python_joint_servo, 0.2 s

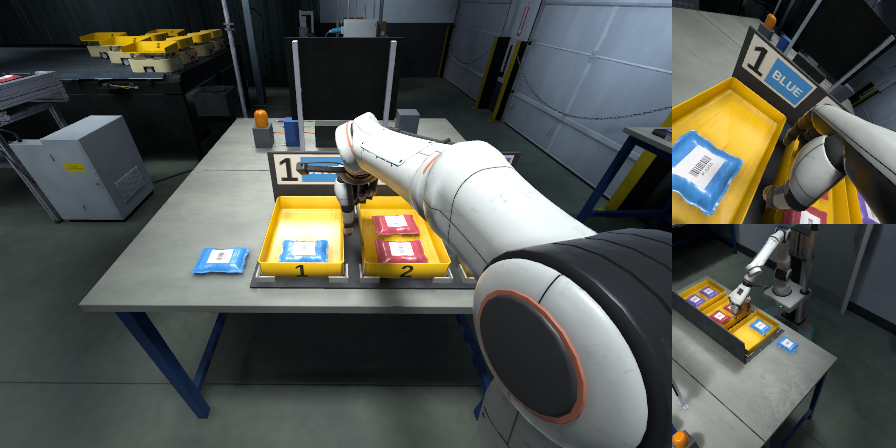R joints -14 3 101 -27 48 9, 648 126 113, 1 -2 -100, 100 0 1, 57, tips 21 13 177, 21 120 178, 8 62 106, -14 57 94, -30 56 84. Torso joints 339. Base. Head 0 38. Camera 27 157 568, 79 0 -62, 0 -100 0
arm.servo_j([-0.238, 0.048, 1.755, -0.465, 0.833, 0.149])
arm.gripper.move(0.057)
arm.move_thumb(0.021, 0.013, 0.177)
arm.move_index(0.021, 0.120, 0.178)
arm.move_middle(0.008, 0.062, 0.106)
arm.move_ring(-0.014, 0.057, 0.094)
arm.move_little(-0.030, 0.056, 0.084)
torso.move(0.339)
base.move(0.000, 0.000, 0.000)
head.move(0.001, 0.662)

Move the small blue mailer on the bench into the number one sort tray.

arm.servo_j([-0.369, 0.071, 1.726, -0.567, 0.881, 0.305])
arm.move_little(-0.030, 0.055, 0.084)
head.move(0.002, 0.664)
